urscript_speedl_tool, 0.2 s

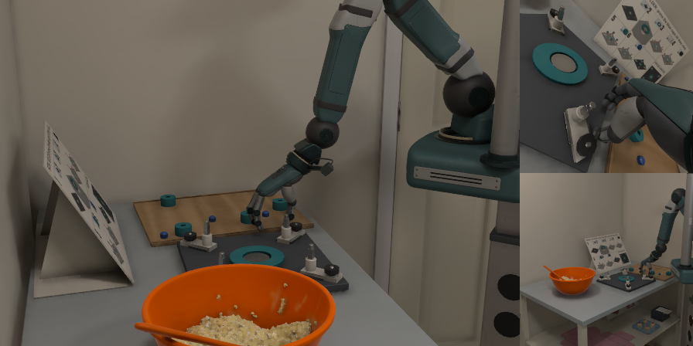R 31 557 1477, 0 100 0, -99 0 -15, 46, tips 11 18 124, 24 79 125, 6 80 125. Base. Camera 606, 0 28 96, 100 0 0

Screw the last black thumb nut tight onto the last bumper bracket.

speedl(in_tool([-0.032, -0.013, -0.002, -0.01, 0.00, 0.08]), a=5)
rq_move(113)
set_thumb([0.007, -0.015, 0.005])
set_index([0.000, 0.000, 0.000])
set_middle([0.000, 0.000, 0.000])
set_base([0.000, 0.000, 0.00])
